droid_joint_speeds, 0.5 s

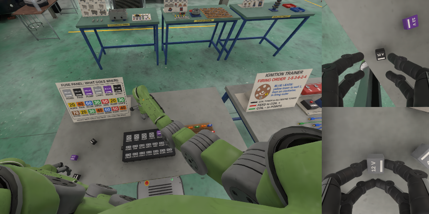R joints -28 40 -6 60 142 115 155, 557 54 33, 0 0 -100, 97 25 0, 21, tips 19 -18 146, 18 20 146, -18 5 142, -18 -5 142. L joints 68 -46 80 74 128 138 -151, 194 480 119, 0 -1 -100, 87 -50 0, 40, tips 18 28 146, 18 -28 146, -18 -28 146, -18 28 146. Torso joints 814. Base. Head -7 56. Camera 103 -7 799, 55 -7 -83, -12 -99 0

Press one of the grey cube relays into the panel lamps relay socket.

[0.00, -0.06, 0.11, 0.16, -0.17, 0.30, -0.18, 0.95, 0.000, 0.000, 0.000, 0.000, 0.001, 0.002, 0.000, 0.001, 0.002, 0.000, -0.002, 0.002, 0.00, 0.00, 0.00, 0.00, 0.00, 0.00, 0.00, 0.68, 0.000, 0.000, 0.000, 0.000, 0.000, 0.000, 0.000, 0.000, 0.000, 0.000, 0.000, 0.000, 0.000, 0.000, 0.000, 0.000, 0.00, 0.00]
